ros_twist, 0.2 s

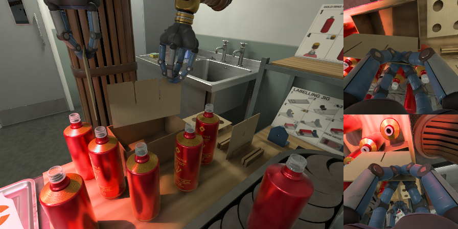R 441 -179 421, 0 1 -100, -55 83 0, 3, tips 0 -11 178, 12 0 178, 0 12 178, -12 1 178. L 499 85 316, -2 -19 -98, -61 78 -14, 2, tips 0 11 176, 10 1 176, -1 -11 175, -11 -1 176. Base. Camera 1022 -260 519, -73 48 -49, 54 84 1

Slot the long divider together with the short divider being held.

right_twist: {linear: {x: 0.000, y: 0.000, z: 0.000}, angular: {x: 0.00, y: 0.00, z: 0.00}}
right_gripper: {position: 0.000}
right_thumb: {thumb_x: 0.000, thumb_y: 0.000, thumb_z: 0.000}
right_index: {index_x: 0.000, index_y: 0.000, index_z: 0.000}
right_middle: {middle_x: 0.000, middle_y: 0.000, middle_z: 0.000}
right_ring: {ring_x: 0.000, ring_y: 0.000, ring_z: 0.000}
left_twist: {linear: {x: 0.001, y: 0.003, z: -0.077}, angular: {x: 0.00, y: 0.00, z: 0.00}}
left_gripper: {position: 0.000}
left_thumb: {thumb_x: 0.000, thumb_y: 0.000, thumb_z: 0.000}
left_index: {index_x: 0.000, index_y: 0.000, index_z: 0.000}
left_middle: {middle_x: 0.000, middle_y: 0.000, middle_z: 0.000}
left_ring: {ring_x: 0.000, ring_y: 0.000, ring_z: 0.000}
cmd_vel: {linear: {x: 0.000, y: 0.000}, angular: {z: 0.00}}
